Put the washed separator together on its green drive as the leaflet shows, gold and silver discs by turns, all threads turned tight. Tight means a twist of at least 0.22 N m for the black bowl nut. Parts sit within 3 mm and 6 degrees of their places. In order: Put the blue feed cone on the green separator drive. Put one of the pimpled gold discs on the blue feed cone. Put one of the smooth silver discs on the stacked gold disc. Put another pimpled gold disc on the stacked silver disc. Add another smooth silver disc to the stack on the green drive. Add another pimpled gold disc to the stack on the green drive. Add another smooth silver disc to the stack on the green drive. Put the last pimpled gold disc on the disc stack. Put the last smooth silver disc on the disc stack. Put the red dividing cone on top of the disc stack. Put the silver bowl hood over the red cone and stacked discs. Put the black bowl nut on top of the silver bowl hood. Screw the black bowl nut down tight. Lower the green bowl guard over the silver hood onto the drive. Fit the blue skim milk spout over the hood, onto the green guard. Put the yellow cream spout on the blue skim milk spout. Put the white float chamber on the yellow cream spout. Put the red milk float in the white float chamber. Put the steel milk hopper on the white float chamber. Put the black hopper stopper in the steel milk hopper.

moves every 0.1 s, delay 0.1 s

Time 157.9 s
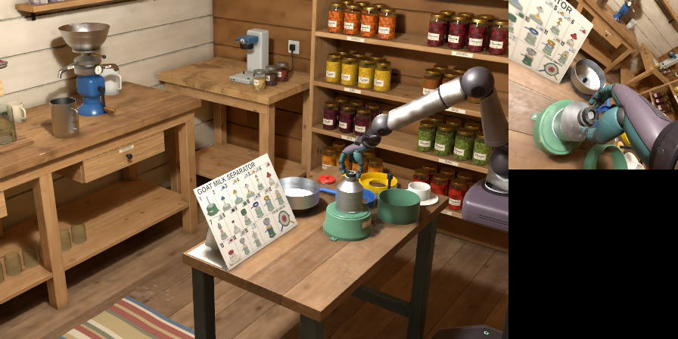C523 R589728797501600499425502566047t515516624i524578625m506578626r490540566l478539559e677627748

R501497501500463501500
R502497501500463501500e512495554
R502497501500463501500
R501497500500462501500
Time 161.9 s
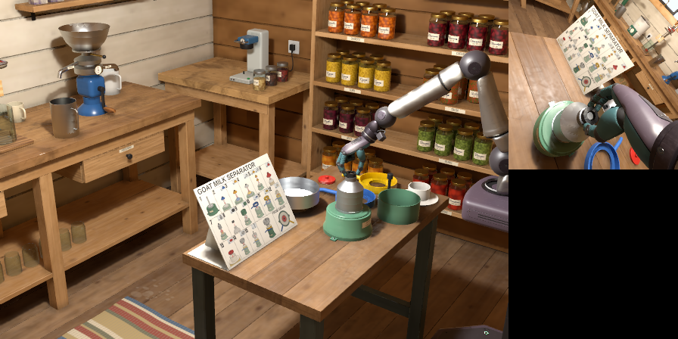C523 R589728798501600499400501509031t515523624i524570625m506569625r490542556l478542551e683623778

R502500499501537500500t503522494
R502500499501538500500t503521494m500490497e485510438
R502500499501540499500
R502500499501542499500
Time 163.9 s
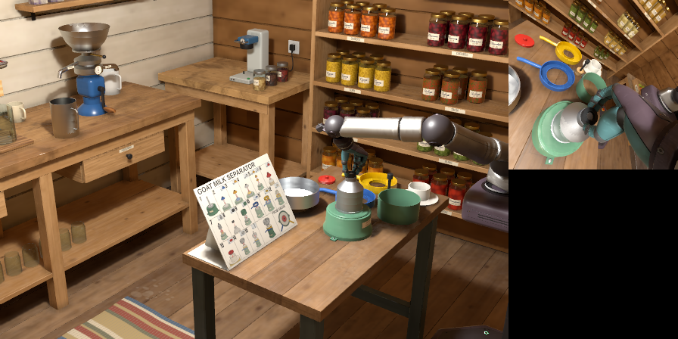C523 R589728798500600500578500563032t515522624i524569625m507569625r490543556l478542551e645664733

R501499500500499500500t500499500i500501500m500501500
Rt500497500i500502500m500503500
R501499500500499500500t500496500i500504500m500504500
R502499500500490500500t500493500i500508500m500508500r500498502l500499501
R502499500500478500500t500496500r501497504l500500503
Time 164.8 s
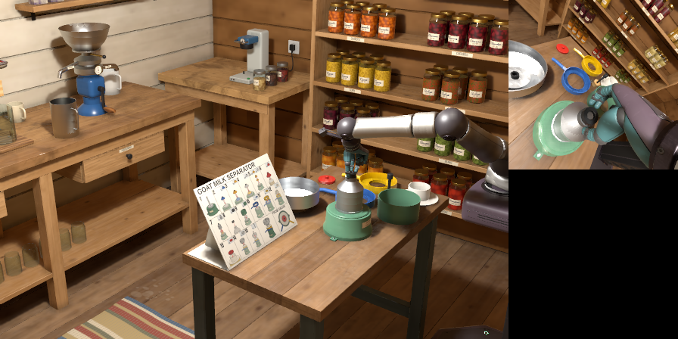C523 R589728798500600499537501593048t515516624i524578626m507578625r490541562l478540557e653657727

R502499501501438500500r500500502l500500502
R502500500501438501500r500500502
R502500500500441501500r500500502
R502500500500446501500r500500502
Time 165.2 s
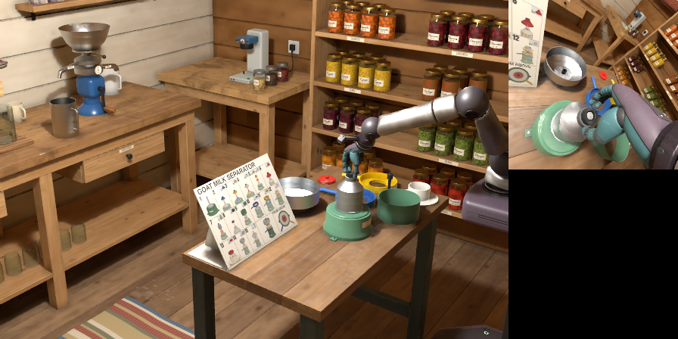C523 R589728798501600499462501593047t515516624i524578626m507578625r490540564l478539559e668640729

R501499500500450501500l501500500
R501498500500456501500e522473565
R501496500500460501500e519482561
R501497500500463501500e516488558
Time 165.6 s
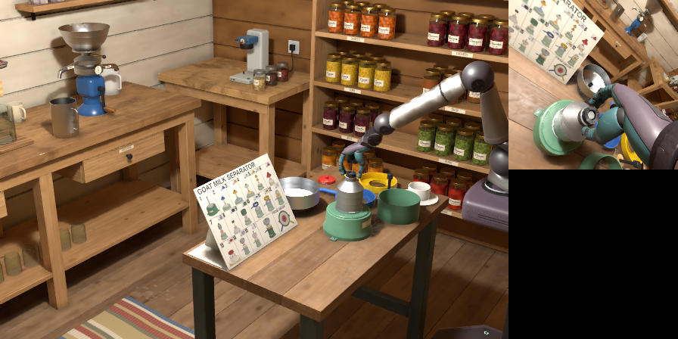C523 R589729798501600500416501554047t515516624i524578626m507578625r490540566l479539559e677626751

R501497501500463501500e514493558
R501497502499463501500e511498554
R501497501499463501500
R501498500499458501500
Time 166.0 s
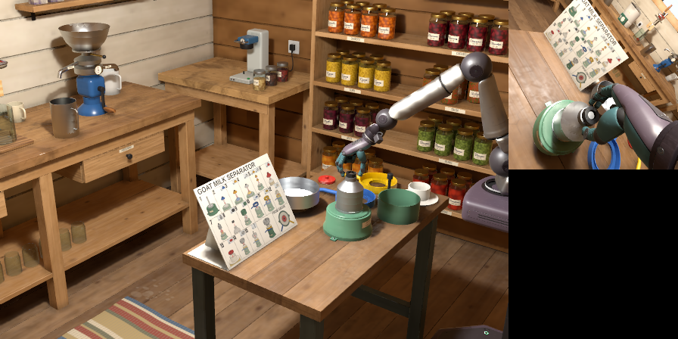C523 R589728798501600501401501511047t515516624i524578626m507578625r490540566l479539559e682623771

R501498500499450501500
R501498501498443501500
R501498502498440501500e480525546
R501498501498438500500
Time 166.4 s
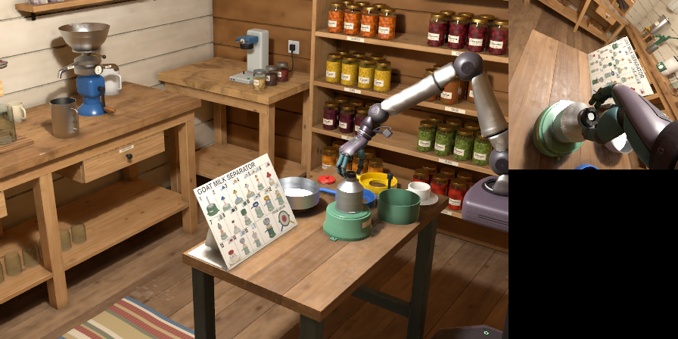C523 R589728797501600501413501450047t515516624i524578626m507578625r490540566l479539559e682627789

R502499501499438500500
R502500501499438500500
R502500501499439499500
R502500501500439499500
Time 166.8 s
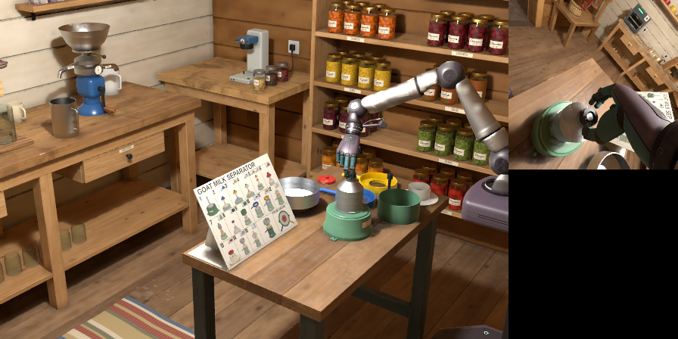C523 R589728797499600500473500404047t515516624i524578626m507578625r490540566l479539559e672638802

R502500501500438499500
R502499501500450499500
R502499501500471499500
R503499501500489499500
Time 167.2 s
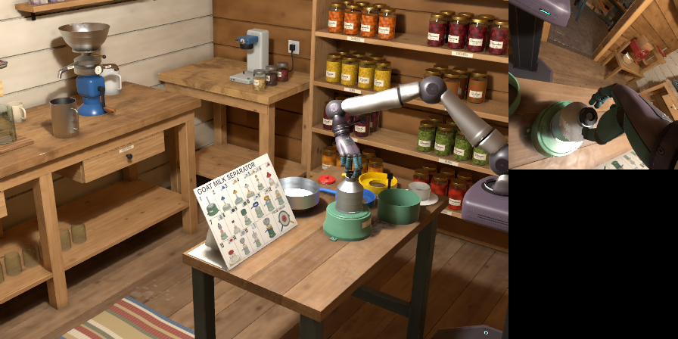C523 R589728798499600500541500409047t515516624i524578626m507578625r490540566l479539559e658652804

hold
hold
hold
Rt500512500i500487500m499488500
R501499500500501500500
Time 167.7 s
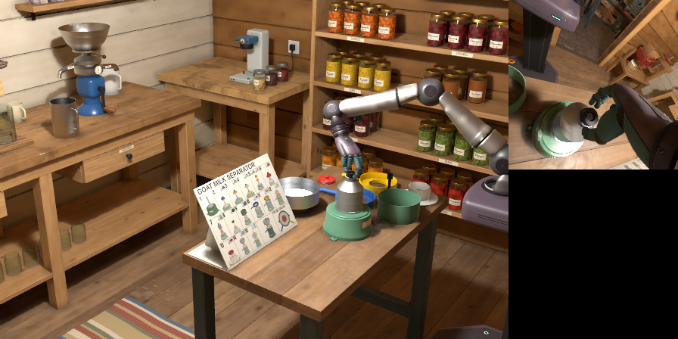C523 R589728798500600500545500411047t515516624i524578626m507578625r490540566l479539559e656654804

R501499500500502500500t500512500i500486500m500487500
R501499500500502500500t500502499i499497499m500499499
R501500500500502500500t502518495i498491497m500492496r500500499l500500499
R501500501500504500500t504535488i497483494m499485493r500500497l500500497
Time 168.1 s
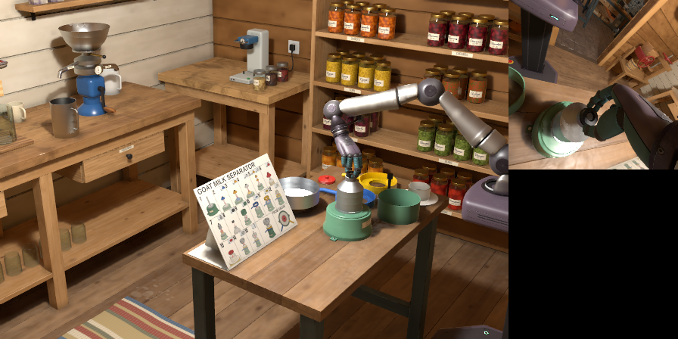C523 R589728797500600500544500410033t515521625i525568627m506569627r490540566l479539559e656653804

R501499500500515500500t505545480i497477491m499479490
R501499500500529500500t505543481r500500497l501500497e517481501
R502499500500544501500t505544480i496476491m499478490r500500497
R501499500500555501500l501501498
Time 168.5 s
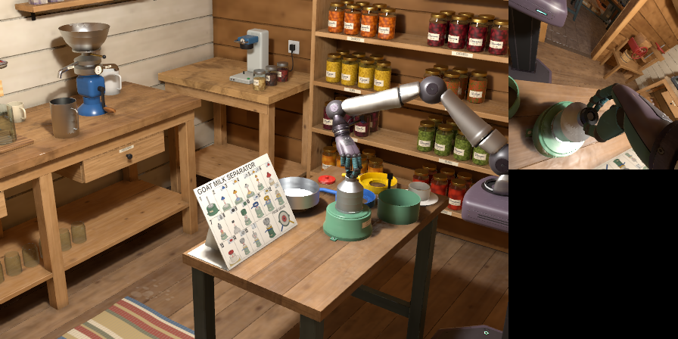C523 R589728798501600500528500404029t515524624i525567625m506569625r490540563l479539556e659651805

R501499500500562500500r500500497l500500498
R501499500500564500500
R501499500500565500500r500501497l500500498
R501499500500564501500
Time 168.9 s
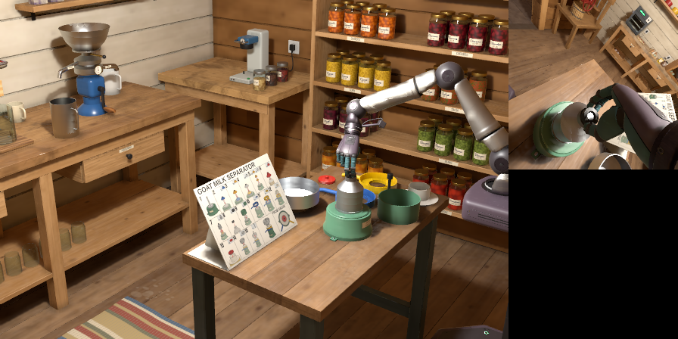C523 R589728798501600500457500410029t514524624i525567625m506569625r490540559l479540554e673637802

R501499501501564501500
R501499501501562501500t508544480r500501498l500501499
R502499501501554501500
R502499501501544500500
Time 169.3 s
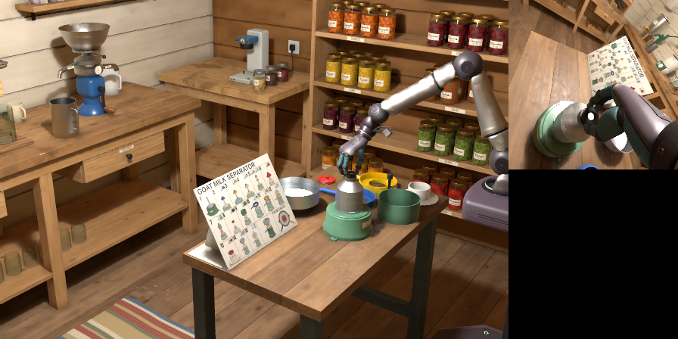C523 R589728797501600499405501469029t513524624i525567625m506569625r490541557l479540552e683626788

R502500501501537500500m499477490r499501499l500501499
R502500500501535500500
R502500500501535500500e490503446
R502500500501534500500
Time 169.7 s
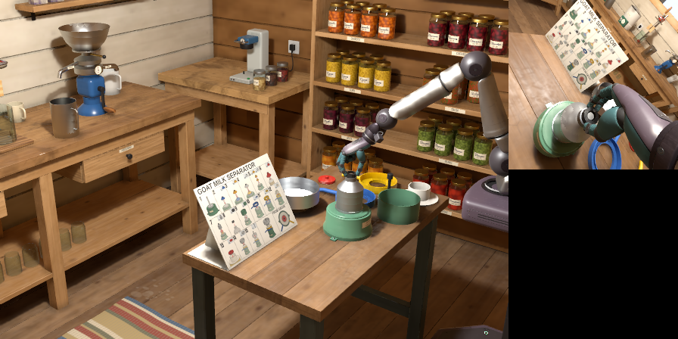C523 R589728798500600499402500520029t514524624i525567626m505569625r490542556l478542551e682622771

R502500500501534499500
R502500500501534499500
R502500500501535499500
R502499500501535499500e481528442
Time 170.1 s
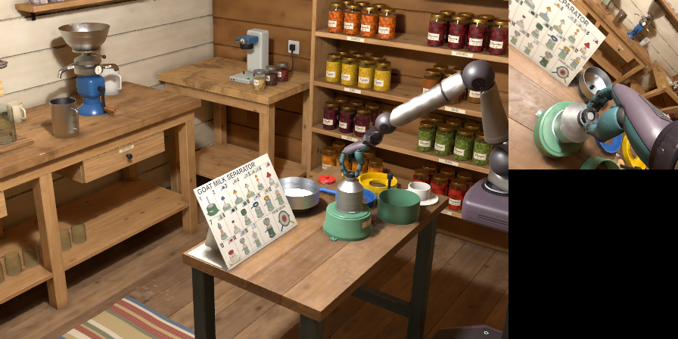C523 R589728798499600499420500560029t515524624i525567626m505569625r490543556l478542551e678626750

R502499500501535499500
R502499500501534499500
R502499500501534498500
R502499500501535499500t507543480i495475490r500501500
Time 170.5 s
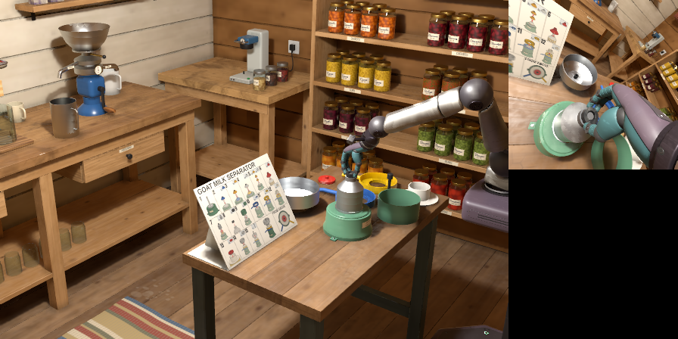C523 R589728798499600499453500588029t514524624i525567626m505569625r490543556l478542551e671636731

R502499500501535499500
R502499500501535499500
R502499500500535499500
R502499500500535499500
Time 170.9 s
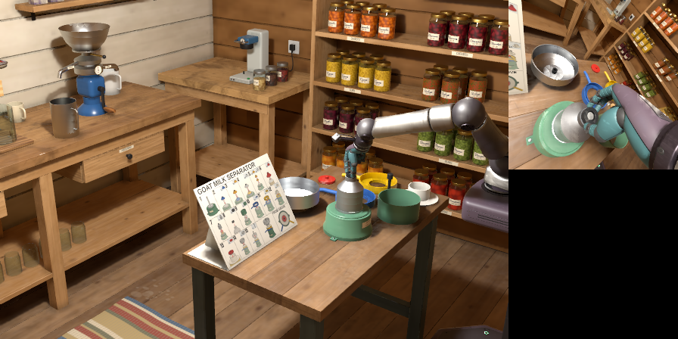C523 R589728798499600500495500600029t514524624i525567626m505568625r490543556l478542551e663648722

R503499500500535499500
R503499500500534500500
R503499500500527500500
R504499499499519500500t513543480i495476491
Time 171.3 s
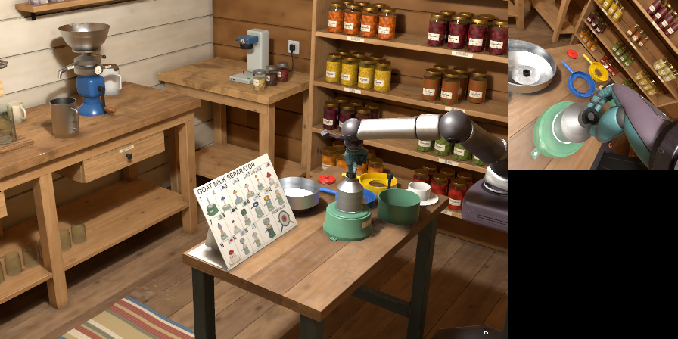C523 R588728798499600501537500593028t509525624i525566625m505569625r490543556l478542551e654658723

R502499500500499500500
Rt517543480
hold
hold
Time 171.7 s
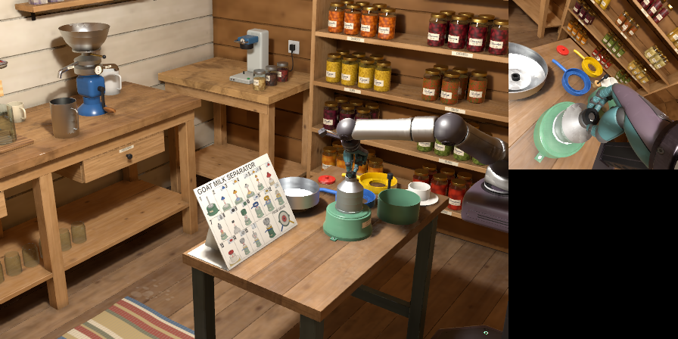C523 R588728798499600501544500590028t509524624i525566625m505569625r490543556l478542551e653660724

hold
Rt516541483i496478492m500479492
Rt508519495i498490497m500490497
Rt500499500i500501500m500501500
Rt500497500i499503500m500502500
Rt500496500i499505500m500504500
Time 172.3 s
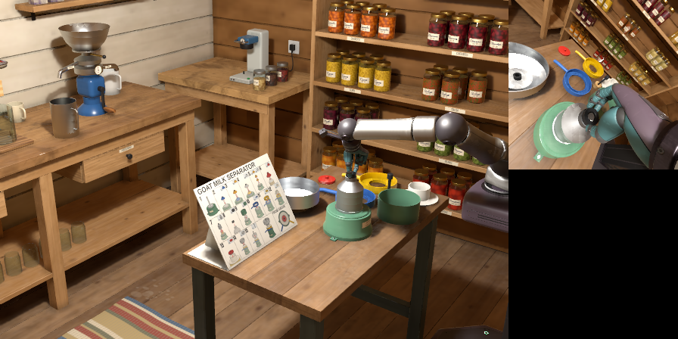C523 R589728798499600501544499590032t509522624i525568626m505570626r490543556l478542551e653660724

Rt503490500i499511500m500511500r500499502l500499501
R501499500t504492500i499511500m501509500r500498506l501498505
Rt504496500i499506499m501503499r500499504l500499504
Rt503501500i500500499r500497504l501498504
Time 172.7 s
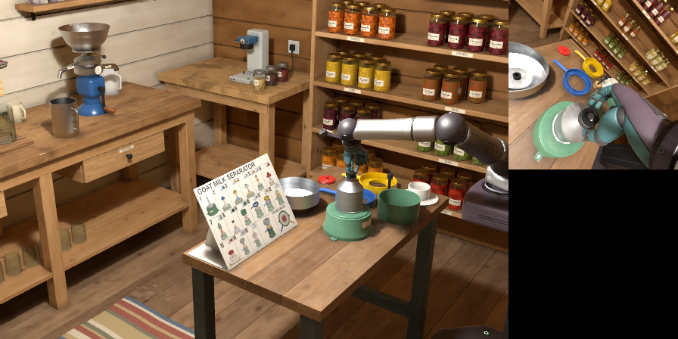C523 R589728798499600501544500590051t512514624i524579626m506580626r490541560l478540554e653660724

R501494500m500498500r500498504l501498503
R501487500i500499500l501499503
R502483500t501501500
R502484500r500500502l500500501
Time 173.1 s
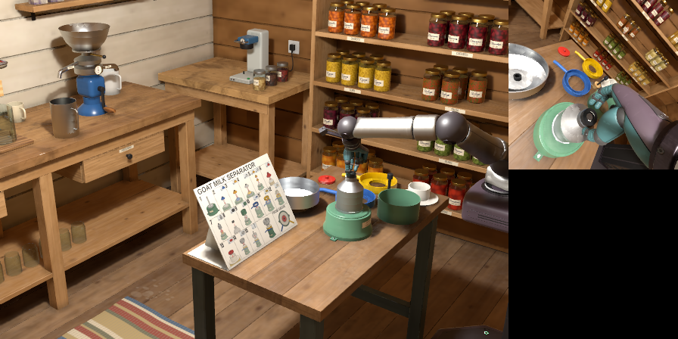C523 R589725798499600501544499590048t514515624i524578625m506578625r490540564l479539558e653658724

R502489500l500500501
Rr500501501
Rr500501501
hold
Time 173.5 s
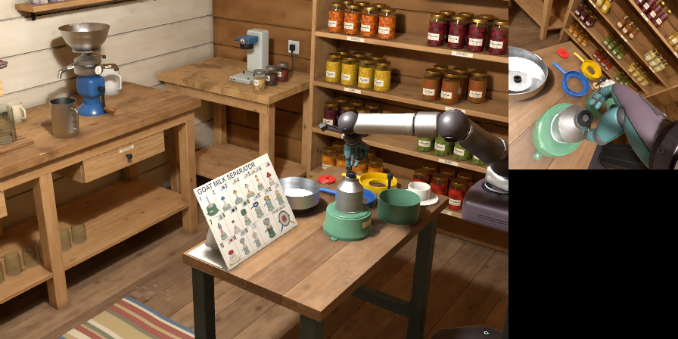C523 R589722798499600501544500590047t515516624i524578625m506578625r490540566l478539559e654657725

hold
Ri500501501
Rt500496501i500506501m500503500r500499502l500500501
Rt500487502i499515502m500511501r500497515l502497507
Rt500478500i498522500m499521501r498515543l500504532
Rt500478498i497520498m498523500r497554552l496532547
Rt500485497i498512497m498517499r498567535l490562534
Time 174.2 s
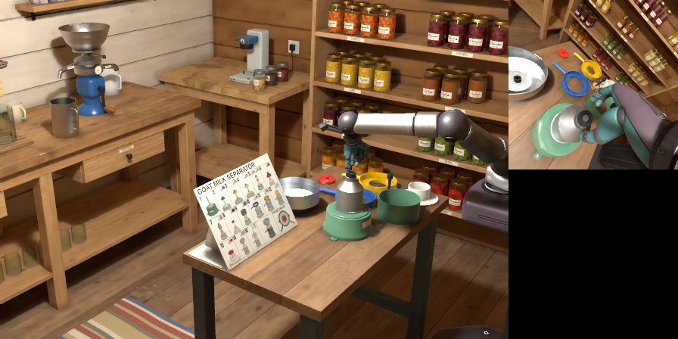C523 R589722798499600501544500590074t515503626i523594627m506589627r490538587l482536572e654657725

Rr500543511l493558510
Rr500518499l499533494
Rr500508499l501512495
R502494501t500513501i500492501m500492499r500494499l501481504
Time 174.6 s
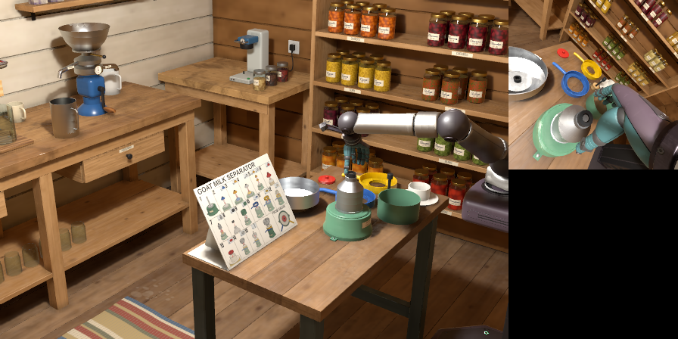C523 R589722798499600501544500590096t515488623i521606624m504606626r488600623l471599605e654657725

R505482501501499500500t500517502i500488502m500488500r500490499l501494503
R513473503503498499500t500515501i500486501m500488500r500490499l501496502
R534478506506496497500t500512500i500489500m500488500r500489500l501492501
R551496509508494496500t500511500i500490500m500488500r500487500l500483502
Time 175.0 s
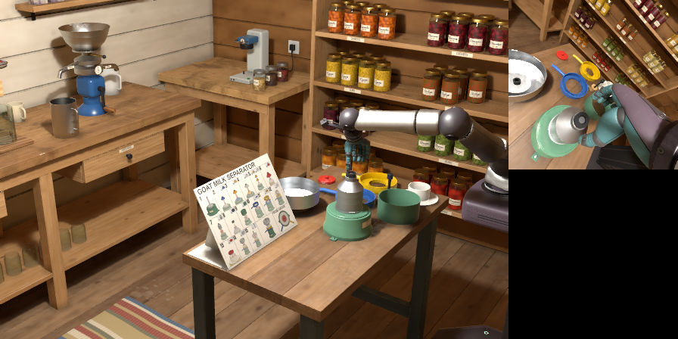C523 R590717798500600502543498590076t515503625i521594626m504595625r488594621l472593607e656655724

R559522510510493496500t500512500i500490500m500488500r500488500l500485501
R556542510511492496500t500511500i500490500m500488500r500488500l500488500e522512465
R551556510511492495500t500509500i500489500m500488500r500488500l500496500e513525464
R549560509512492495500t500509500i500487500m500488500r500488500l500495500e507533465
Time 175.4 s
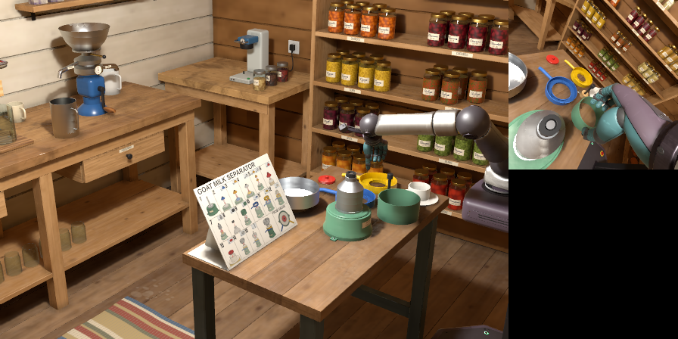C523 R609722802504599513535486593048t515517625i521580626m504580625r488579622l472574609e666652714

R548562508511492496500t501500500i500498500m500499500r500496500l500501500e504538468
R546560508511493497500t501514497i500492498m500496499r500496500l500496500e502543470
R541557508509494498500t500504500i500495500m500495500l500497500
R534550507507495498500t500503500i500495500m500495500
